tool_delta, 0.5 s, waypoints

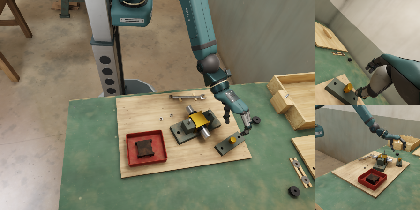R 316 591 336, 23 89 -38, 47 -45 -76, 62, tips 15 8 125, 21 86 125, 4 85 125. Base. Camera 725, 5 82 57, 100 -7 0

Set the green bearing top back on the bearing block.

R506489543502500499501t500500500i500500500m500500500 B500500500
